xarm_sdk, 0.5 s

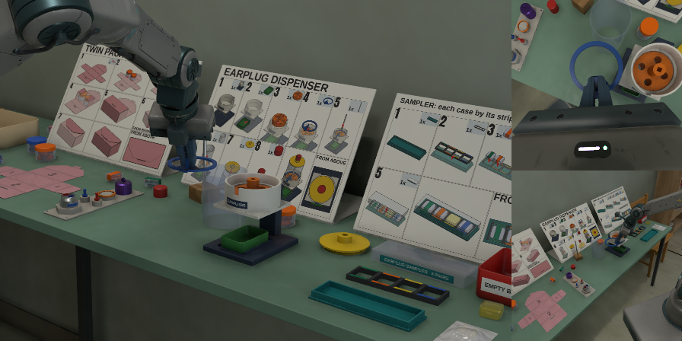R 580 51 175, 29 40 -87, 80 -60 0, 5. Camera -6 -1369 623, 44 85 -29, 89 -45 3
arm.set_servo_cartesian([580.3, 50.6, 174.8, -179.7, -29.6, 53.1])
arm.set_gripper_position(38)

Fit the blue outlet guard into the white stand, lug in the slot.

arm.set_servo_cartesian([638.4, -23.9, 194.9, -180.2, -29.5, 33.0])
arm.set_gripper_position(0)
